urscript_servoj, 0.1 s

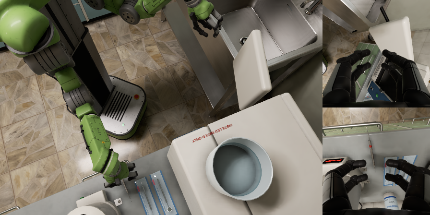R joints 38 -26 75 65 134 128 54, 411 -462 88, 16 -14 -98, 74 67 2, 40, tips 19 -28 131, 18 28 131, -18 28 131, -18 -28 131. L joints -2 -23 96 74 122 140 -64, 538 192 346, 61 3 -79, 78 -19 60, 26, tips 18 21 147, 18 -21 146, -18 -21 147, -18 21 146. Torso joints 771. Camera 553 -421 1093, -10 30 -95, 93 38 2
servoj([0.6695, -0.4505, 1.3053, 1.1392, 2.3336, 2.2346, 0.9367]) # right
rq_move(175) # right
set_thumb([0.019, -0.028, 0.131]) # right
set_index([0.018, 0.028, 0.131]) # right
set_middle([-0.018, 0.028, 0.131]) # right
set_ring([-0.018, -0.028, 0.131]) # right
servoj([-0.0432, -0.4031, 1.6816, 1.2863, 2.1349, 2.4491, -1.1243]) # left
rq_move(202) # left
set_thumb([0.018, 0.021, 0.147]) # left
set_index([0.018, -0.021, 0.146]) # left
set_middle([-0.018, -0.021, 0.147]) # left
set_ring([-0.018, 0.021, 0.146]) # left
set_torso([0.771])

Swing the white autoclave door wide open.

halt
